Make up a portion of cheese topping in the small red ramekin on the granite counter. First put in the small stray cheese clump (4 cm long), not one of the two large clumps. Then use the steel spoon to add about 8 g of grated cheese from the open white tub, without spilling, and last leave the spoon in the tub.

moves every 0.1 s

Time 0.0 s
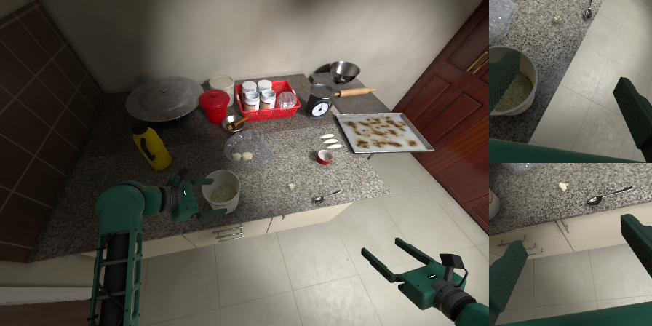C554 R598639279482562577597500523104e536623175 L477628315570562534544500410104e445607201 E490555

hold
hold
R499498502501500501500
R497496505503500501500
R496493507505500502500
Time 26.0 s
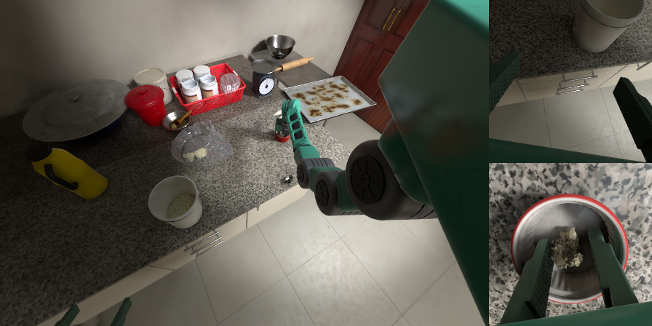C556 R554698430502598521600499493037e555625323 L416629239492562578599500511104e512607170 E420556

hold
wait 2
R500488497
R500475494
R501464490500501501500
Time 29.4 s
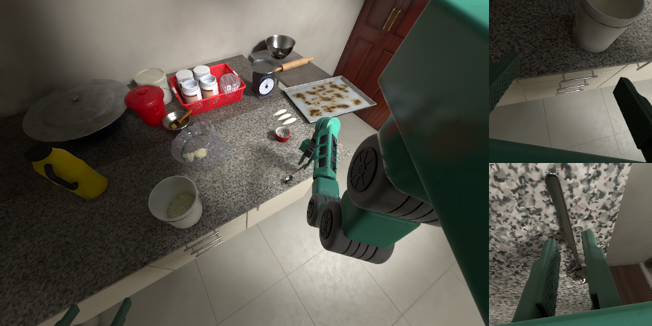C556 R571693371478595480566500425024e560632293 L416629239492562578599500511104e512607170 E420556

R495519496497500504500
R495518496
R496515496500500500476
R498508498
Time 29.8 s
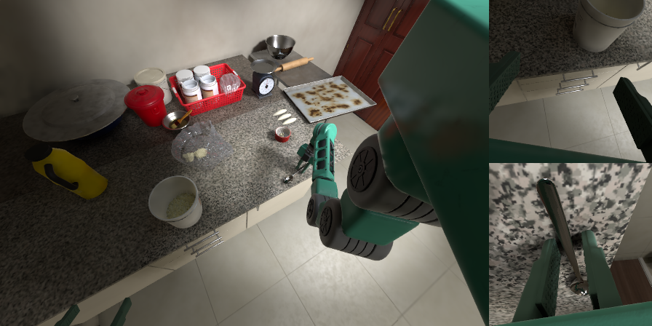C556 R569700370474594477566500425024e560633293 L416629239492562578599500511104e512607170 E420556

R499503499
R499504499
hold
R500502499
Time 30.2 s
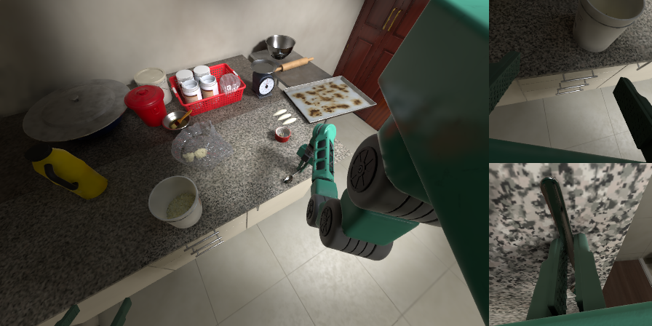C556 R569701370474594478566500425009e560633293 L416629239492562578599500511104e512607170 E420556

hold
hold
hold
hold
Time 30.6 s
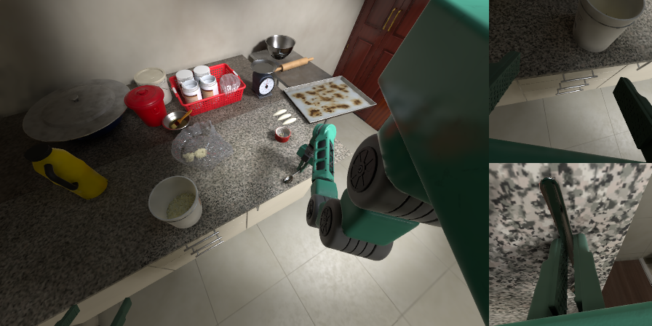C556 R569701369474594478566500425009e560633293 L416629239492562578599500511104e512607170 E420556

R495491498501500498500
R489480496503500496500
R484469495505500495500
R481465494505499495500
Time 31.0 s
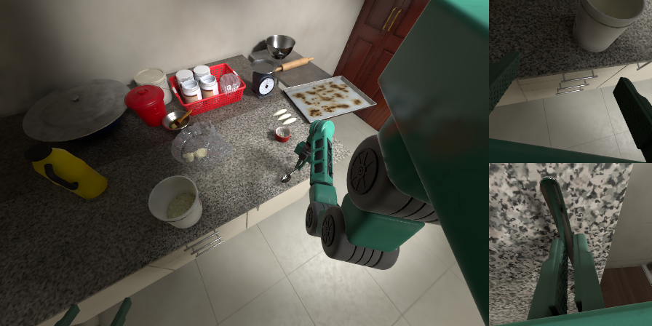C556 R564692368480597483566500425008e558633287 L416629239492562578599500511104e512607170 E420556

R479464494505498494500
R475466493505496495500
R469469491505491496500
R464471488505488496500
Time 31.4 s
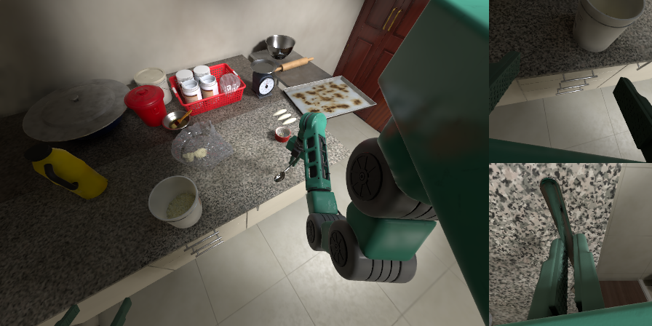C556 R552678364489599490573501432008e556631278 L416629239492562578599500511104e512607170 E420556

R461475487505486496500
R460478487505484497500
R460479487505483497500
R461480487505484498500
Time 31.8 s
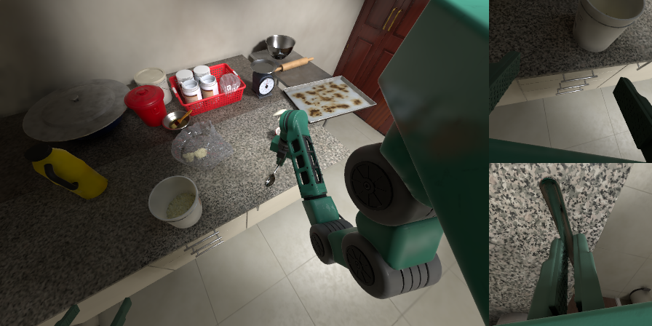C556 R535668359497600497587501450008e558630273 L416629239492562578599500511104e512607170 E420556

R461480488505484498500
R460481488505484498500
R459481488505484498500
R459482487505484499500
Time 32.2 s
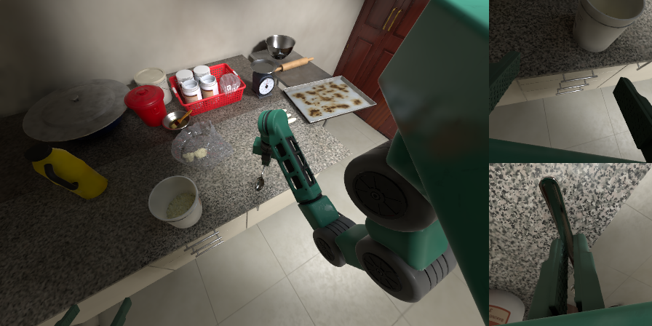C556 R518660354500600504596501472008e561628273 L416629239492562578599500511104e512607170 E420556

R459483487505484499500
R459484487506483500500
R458485488506483500500
R459485488506484501500
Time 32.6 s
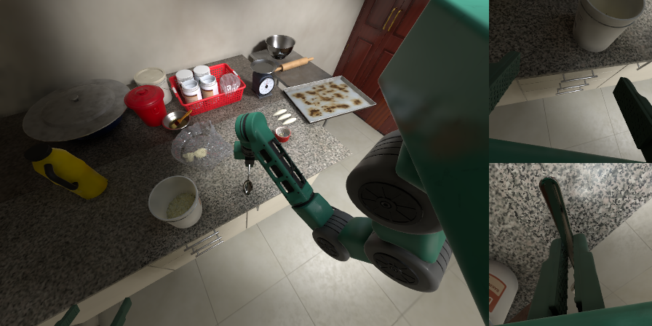C556 R500653348499599513600501497008e561627276 L416629239492562578599500511104e512607170 E420556

R458486488506484501500
R458487488505484501500
R458487488505484501500
R458487488506484501500
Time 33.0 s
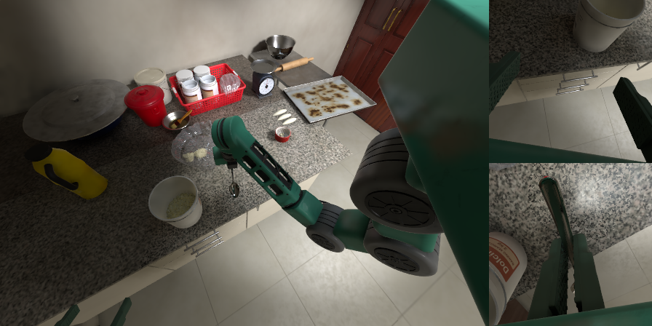C556 R482647343495598521598501520008e556627281 L416629239491562578599500511104e512607170 E420556

R457487487506483502500
R457487487506483503500
R457488486505484503500
R456488486505484503500
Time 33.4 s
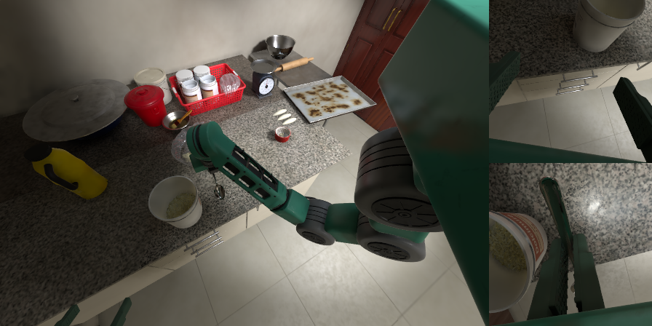C556 R466643338487596526591501541008e549627285 L416629239491562578599500511104e512607170 E420556

R456489487505483503500
R456489486505483504500
R457490486505484505500
R457490486504484505500
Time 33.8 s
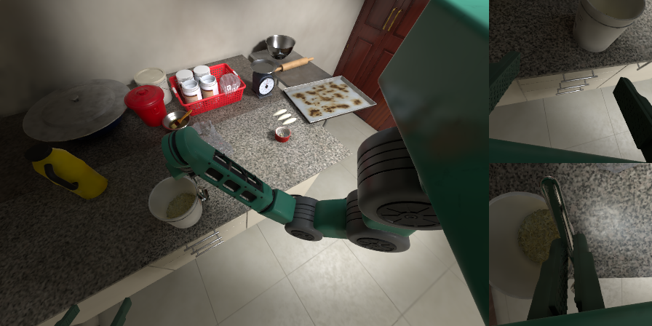C556 R445638331474592529577501564008e540626287 L416629239491562578599500511104e512607170 E420556

R456490486504483504500
R456489486505484505500
R458490486505484505500
R461491486504485504500
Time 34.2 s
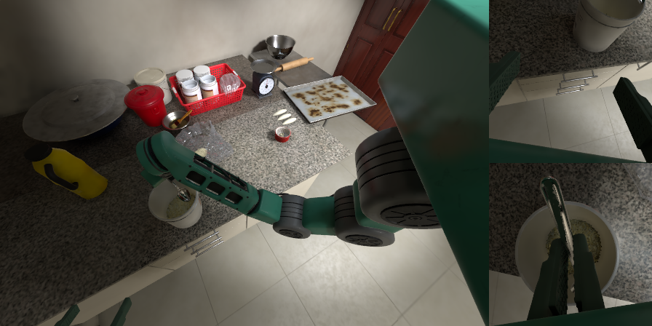C556 R427633325462588528559500581008e531625288 L416629239491562578599500511104e512607170 E420556

R469493490503488503500
R479495494502492503500
R491498497
hold
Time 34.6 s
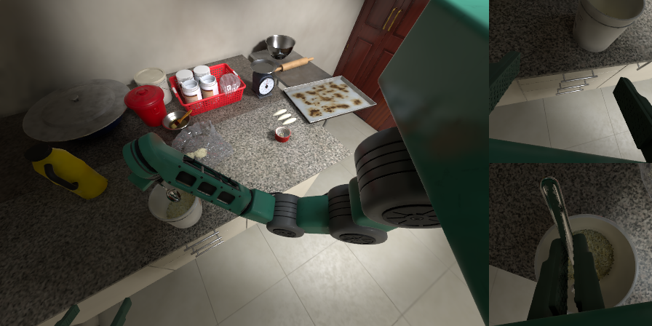C556 R419632323457587526551500586008e526623288 L416629239492562578599500511104e512607170 E420556

hold
R500500501
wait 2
R499512501501500501500
R497526502501500503500
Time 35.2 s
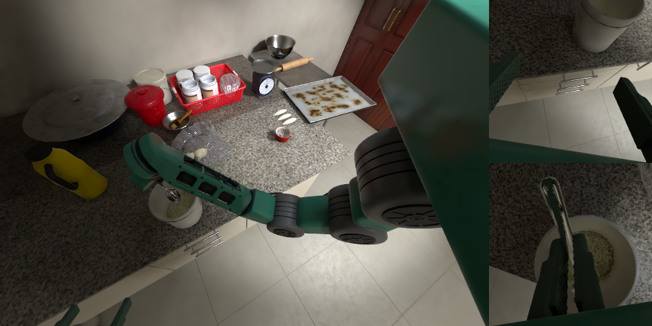C556 R419633323457586526551500586008e527624288 L416629239492562578599500511104e512607170 E420556

R496538502502499504500
R496543504503499505500
R495546504503500505500
R496545503503500505500
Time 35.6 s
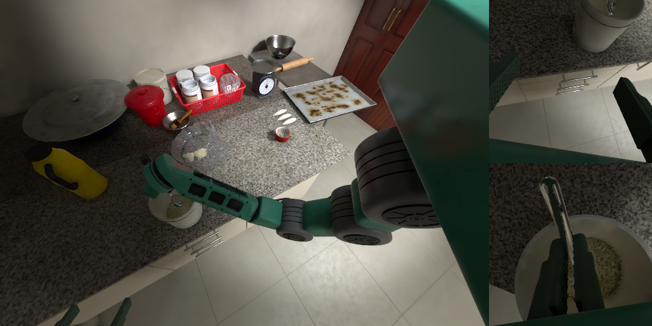C556 R417648324452583529551500586008e535630286 L416629239492562578599500511104e512607170 E420556

R497539502502500505500
R499532500502500504500
R502525499
R505519497
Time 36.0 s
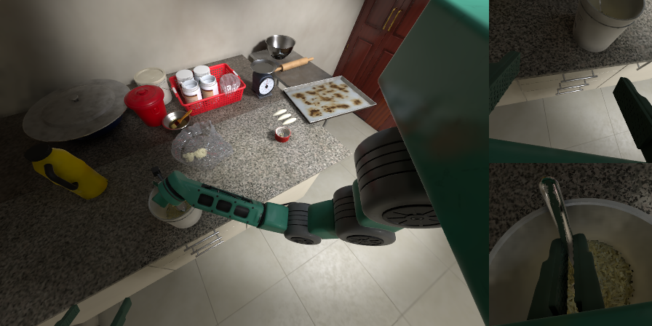C556 R416665325448579531551500586008e540633285 L416629239492562578599500511104e512607170 E420556

R507515496
R508516495499500499500
R508517495497500496500
R507516496496500493500
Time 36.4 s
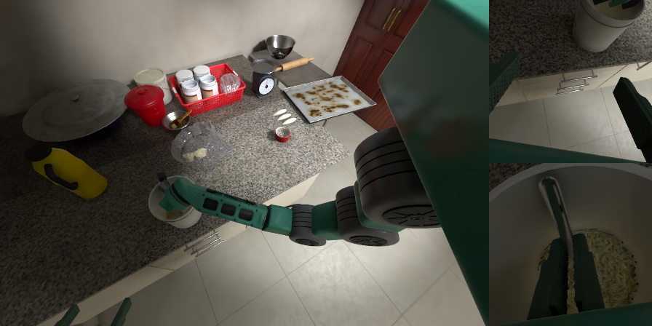C556 R420672323449581530551500586008e543634284 L416629239492562578599500511104e512607170 E420556

R508514496495500490500
R510512495493500488500
R508506495492500488500
R505500496492500488500
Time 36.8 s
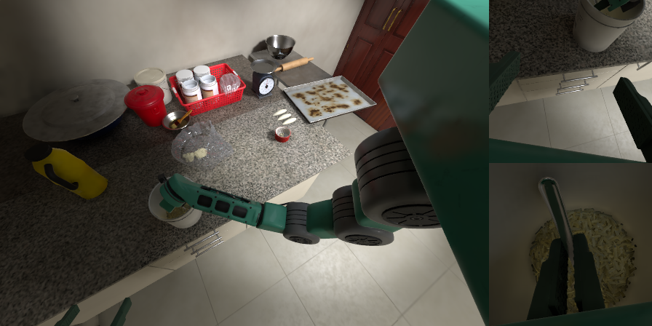C556 R423677321462590522551500586009e538632285 L416629239492562578599500511104e512607170 E420556

R504496497493500488500
R504494498493500488500
R504493498494500488500
R503492499493500488500
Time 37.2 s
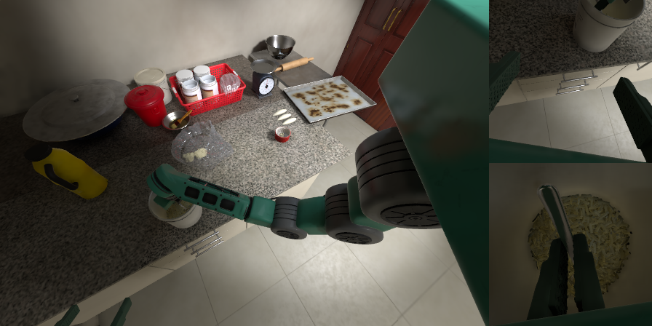C556 R425675320478597513551500586009e529628288 L416629239491562578599500511104e512607170 E420556

R502489499493500487500
R501484500492500486500
R497478501492500486500
R494474503492500486500
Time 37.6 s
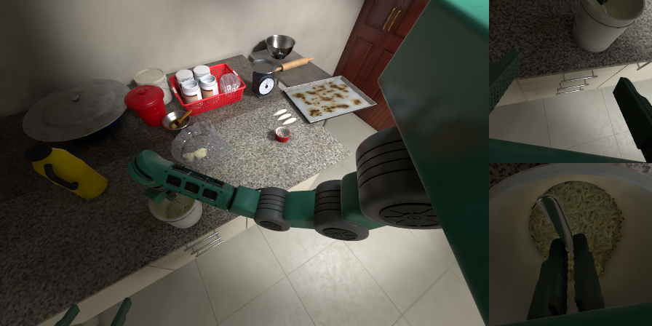C556 R425668320497600502551500586009e516620293 L416629239491562578599500511104e512607170 E420556

R490471502492500486500
R488470501493500488500
R492469506495500493500
R497468512
